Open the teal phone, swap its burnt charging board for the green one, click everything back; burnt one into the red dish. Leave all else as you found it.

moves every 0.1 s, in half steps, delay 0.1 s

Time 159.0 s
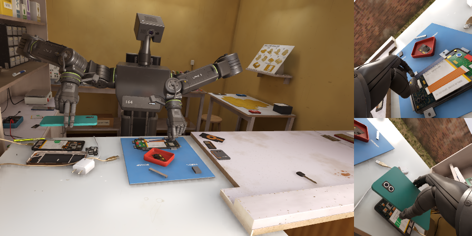C518 R418567421493600497530499405072t513498605i520582605m506582606r491536547l481535543e352519488 L500585442497600499465500594000t515469591i515452592m506462553r491465547l482465543e556515498

L493508505
L499502503
hold
hold
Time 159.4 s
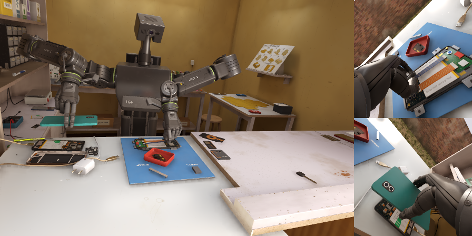C518 R418567421492600497530499405072t513498605i520582605m506582606r491536547l481535543e351519488 L498587442497600499466500594000t515469591i515452592m506462553r492465547l482465543e555515497

L501506502500506500500
L501512502500510500500
L502512504
L503508501
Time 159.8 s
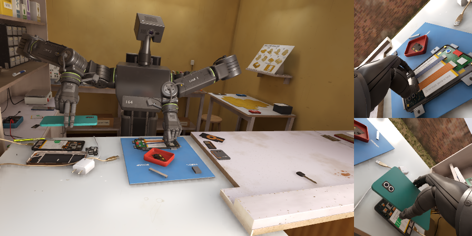C518 R418567421492600497530499405072t513498605i520582605m506582606r491536547l481535543e351519488 L498589442497600499470500595000t515469591i515452592m506462553r492465547l482465543e556516497

Rt503535498i498482501 L501504502
Lt500495497i501505497r500499500
Lt500498499i500502499
Lt500501500i500499500r500501500
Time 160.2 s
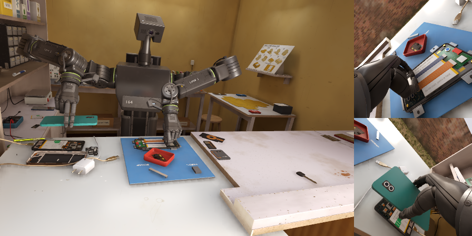C518 R418567421493600497530499405072t514498605i519582605m505582606r491536547l481535543e351519488 L498589442496600499470500595000t515469591i515452592m506462553r492465547l482465543e556516497

Lt500502500r500501500
Lt500503500i500497500
Lm500501502r500500501l500500501
Lm500501504r500500503
